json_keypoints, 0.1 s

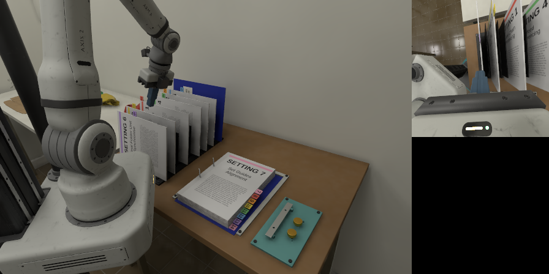R 178 362 282, -38 11 -92, 72 66 -22, 0. Base. Camera 280 -510 609, 8 87 -49, 99 -14 -8
{"arm": {"points": [223.2, 348.3, 392.4, 170.7, 355.5, 284.3, 185.2, 368.6, 280.0]}, "base": [0.0, 0.0, 0.000]}

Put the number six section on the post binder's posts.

{"arm": {"points": [212.0, 359.7, 386.3, 154.4, 362.3, 279.6, 179.1, 384.6, 272.3]}, "base": [0.3, 0.0, 0.000]}
